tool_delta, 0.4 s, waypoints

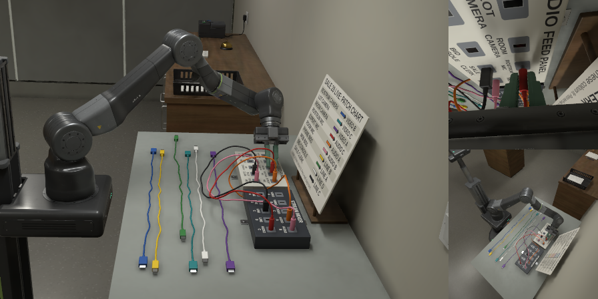R 199 731 1601, 5 78 -62, 100 -1 8, 12. Base. Camera 1664, 2 39 92, 100 -6 0

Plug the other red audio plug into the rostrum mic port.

R509499515501501499488 B500500500
